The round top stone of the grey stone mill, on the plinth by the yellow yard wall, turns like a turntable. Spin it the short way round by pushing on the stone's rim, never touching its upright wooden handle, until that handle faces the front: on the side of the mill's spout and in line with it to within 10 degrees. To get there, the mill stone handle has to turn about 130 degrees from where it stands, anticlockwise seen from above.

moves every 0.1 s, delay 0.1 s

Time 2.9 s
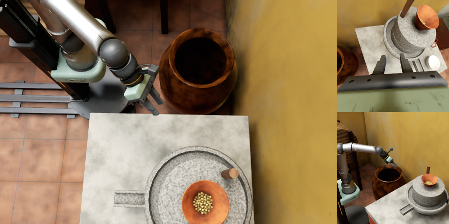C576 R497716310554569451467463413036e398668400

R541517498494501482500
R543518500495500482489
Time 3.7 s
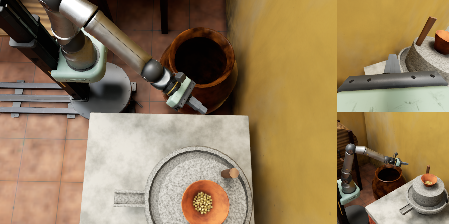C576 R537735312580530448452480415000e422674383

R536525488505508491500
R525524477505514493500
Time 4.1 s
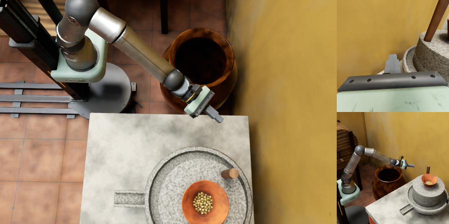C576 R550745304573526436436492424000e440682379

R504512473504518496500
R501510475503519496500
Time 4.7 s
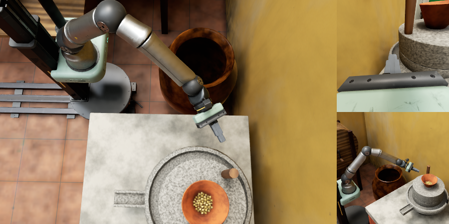C576 R549751288541525413410500457000e457694381

R493505481500519500500
R493503483500518500500
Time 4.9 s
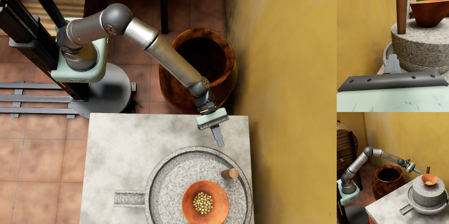C576 R548752283528525407404500471000e462698380

R494503487500516500500
R495502491500514500500
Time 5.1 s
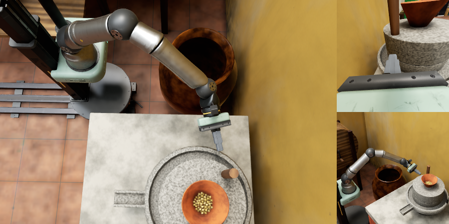C576 R547753280516526405401500483000e465702378

R498501494500510500500
R499500496500507500500
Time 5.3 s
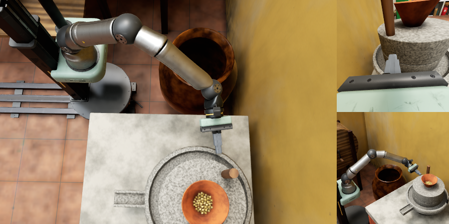C576 R546754279508526404400500491000e467706377

hold
R500500500500501500500
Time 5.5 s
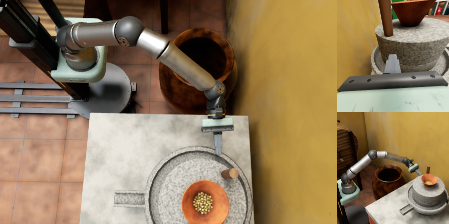C576 R546753278505526404400500495000e468707376

R500500500
hold
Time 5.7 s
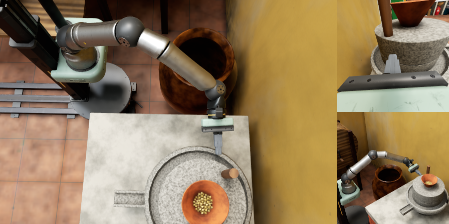C576 R546753278505526404400500495000e468707376

R500500499
R497503495
R494505489
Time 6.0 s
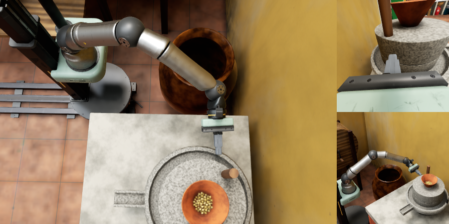C576 R546754278505526404400500495000e468707376

R493504485
R493501484
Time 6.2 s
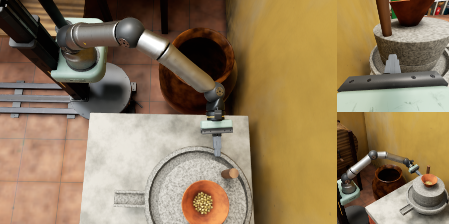C576 R544755275505526404400500495000e468708374

R493500486500499500500
R493500489
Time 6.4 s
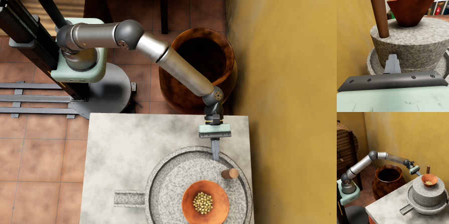C576 R543755272505526404400500494000e468707374

R490500488500499500500
R487500489500497500500
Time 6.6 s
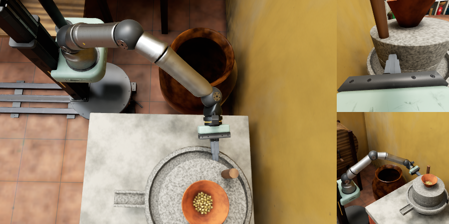C576 R543755272507526404400500492000e467706374

R480499491499496500500
R473499493499495500500
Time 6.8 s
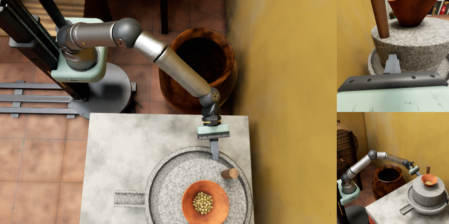C576 R543755273513526404401500487000e464703375

R466499493500493500500
R462499491500491500500
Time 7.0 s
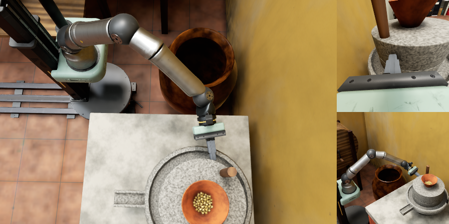C576 R539755274520526405402500480000e460697377

R460499488500491500500
R460499486500491500500
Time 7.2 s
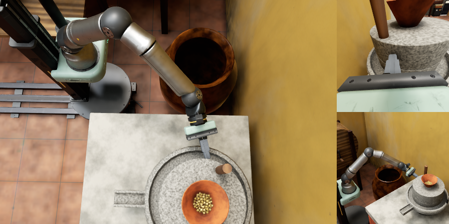C576 R533755275530526408405500469000e454692378

R461499482499491500500
R462499480499491500500
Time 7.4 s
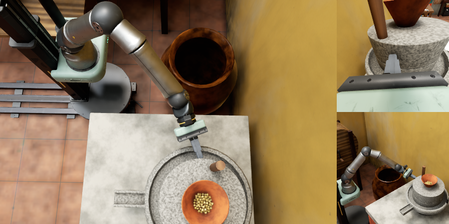C576 R526755275539526412408500460000e447687377

R464499477500491500500
R467499474500491500500
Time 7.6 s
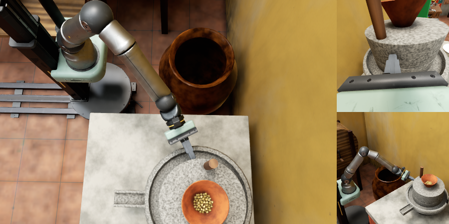C576 R519755274547526416413500451000e440684373

R470499472499491500500
R472499469499490500500
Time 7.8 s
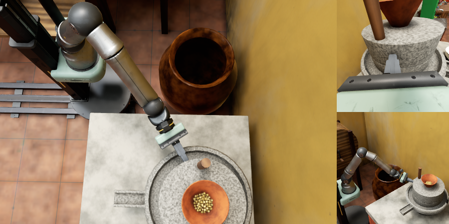C576 R513755272555526421418500443000e433682369

R475499467500490500500
R477499465500490500500
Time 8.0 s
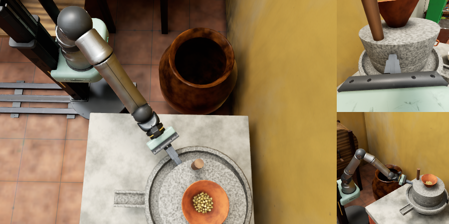C576 R507755268563526426424500435000e426682364

R481499463500490499500
R485499462500490499500
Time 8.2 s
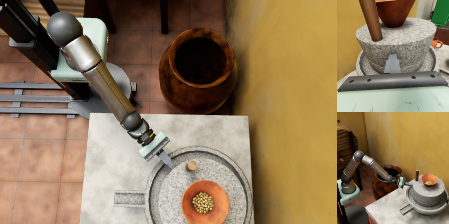C576 R502755264569526433431500428000e419682358

R490499461500489500500
R495499462500489500500
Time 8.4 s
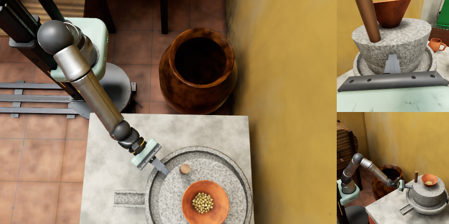C576 R497755258575526440438500422000e413685352

R500499463500489499500
R504499464499489499500
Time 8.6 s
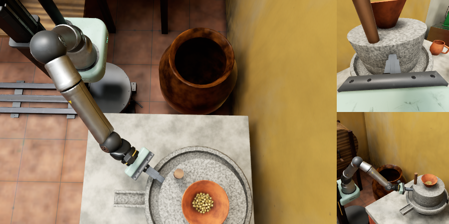C576 R493755252581527447445500416000e409688345

R509499466499488499500
R512499466500488499500
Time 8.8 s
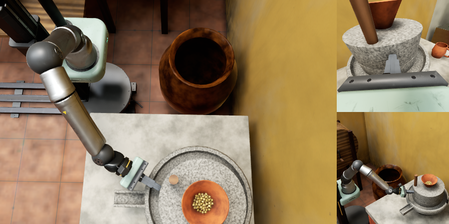C576 R491755245586526455454500411000e407694338

R516499468500488499500
R519499471500488499500
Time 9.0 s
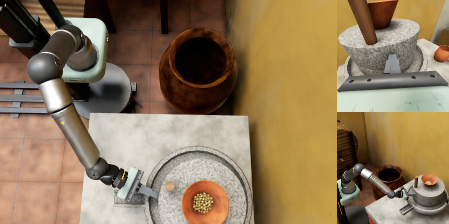C576 R490755238590527464463500407000e407700332

R522499476500489499500
R523499482500491499500
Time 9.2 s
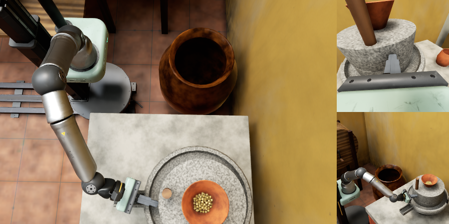C576 R490755232592527473472500404000e409708326

R523499488500493499500
R522499494500495499500
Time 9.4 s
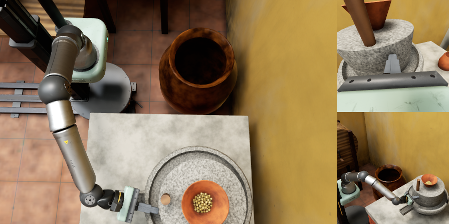C576 R491755228594527479478500403000e410714322

R522499499
hold
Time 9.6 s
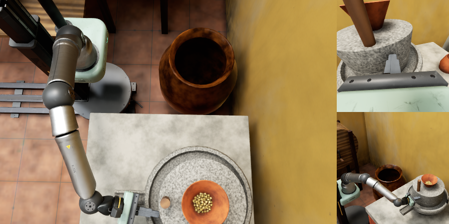C576 R491755226594527481480500402000e411716321

hold
R512499502
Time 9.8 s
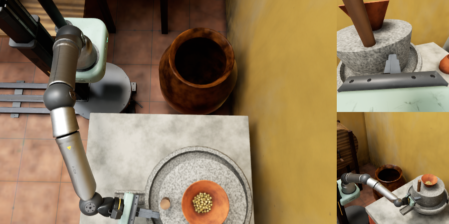C576 R491755226594527481480500402000e411716321

R502498500
R487495499
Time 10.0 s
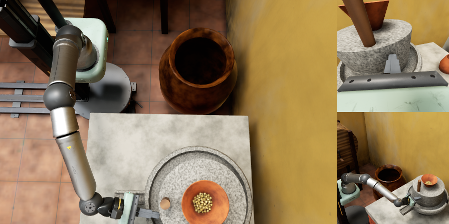C576 R491755226595527481481500402000e411717321

R471491499500499499540e482494501
R462489501500500500540e477488504
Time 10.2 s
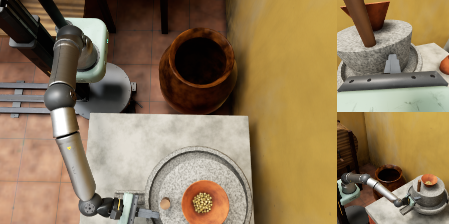C576 R488754226595526482481500402000e408715321

R463486506500500500540
R467482512500500500540
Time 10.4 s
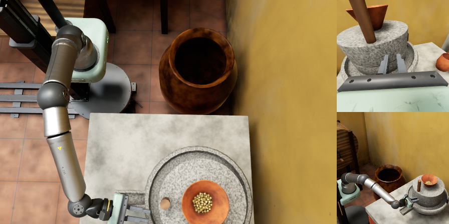C576 R479751226595526482481500402043e403711323

R470481514500500500540
R478483514500500500537
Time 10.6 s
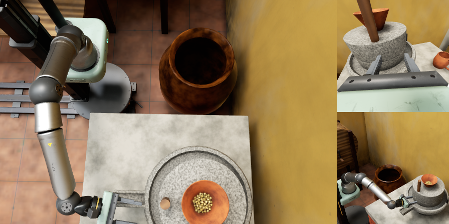C576 R471747229595526481481500402083e399706326

R485488511
R493494506
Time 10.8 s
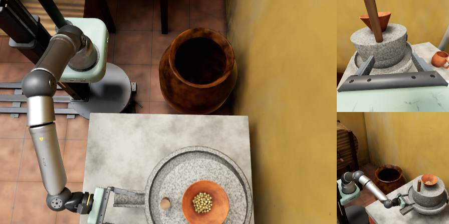C576 R467743232595526481481500402110e397702329

hold
hold
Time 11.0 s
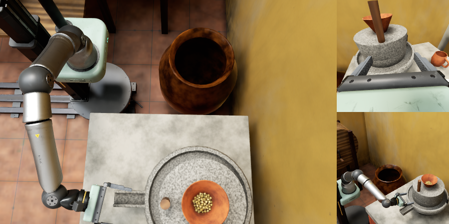C576 R466742233595526481481500402110e397702330

hold
hold
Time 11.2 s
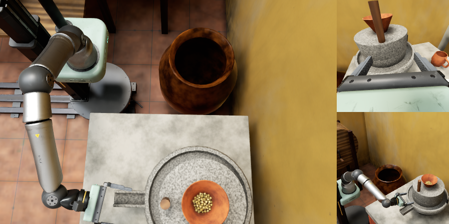C576 R466742233595526481481500402110e397702330

R500500500
hold
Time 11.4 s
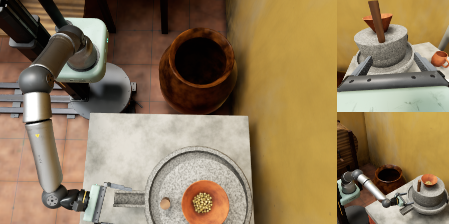C576 R466742233595526482481500402110e397702330

hold
hold
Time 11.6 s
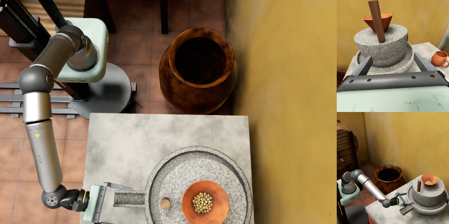C576 R466742233595526482481500402110e397702330

hold
hold
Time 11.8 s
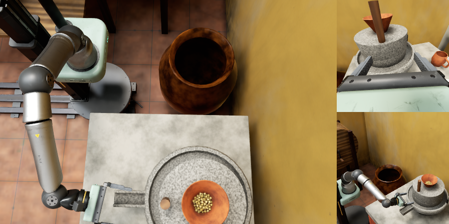C576 R466742233595526482481500402110e397702330

done
